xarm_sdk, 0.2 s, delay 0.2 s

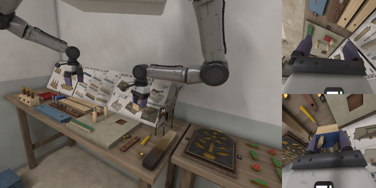R 223 -75 173, 0 0 -100, 72 70 0, 51. L 330 334 235, 0 0 -100, 98 -21 0, 90. Base. Camera -512 -125 467, 95 6 -31, 8 -100 6
right.set_servo_cartesian([223.1, -75.5, 172.7, 179.8, -0.2, 134.3])
right.set_gripper_position(464)
left.set_servo_cartesian([329.6, 333.9, 235.1, -180.0, -0.2, 77.7])
left.set_gripper_position(816)
base.move(0.0, 0.0, 0.0)

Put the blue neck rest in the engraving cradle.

right.set_servo_cartesian([260.8, 10.8, 108.2, 180.1, -0.1, 150.0])
right.set_gripper_position(374)
left.set_servo_cartesian([329.7, 334.1, 235.2, -180.0, -0.2, 77.7])
base.move(-0.1, 0.0, 0.0)
